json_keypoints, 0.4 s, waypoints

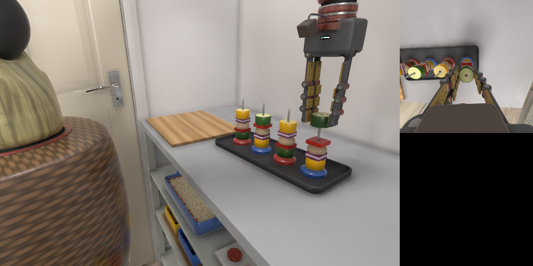R 497 -380 148, 0 0 -100, -25 -97 0, 38. Camera -20 -510 279, 69 65 -33, 68 -74 -3
{"arm": {"points": [496.5, -380.7, 267.6, 504.3, -352.5, 147.7, 489.7, -408.3, 147.5]}}

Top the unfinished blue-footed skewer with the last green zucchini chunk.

{"arm": {"points": [496.6, -380.5, 232.1, 506.4, -346.2, 112.1, 488.3, -415.7, 112.2]}}
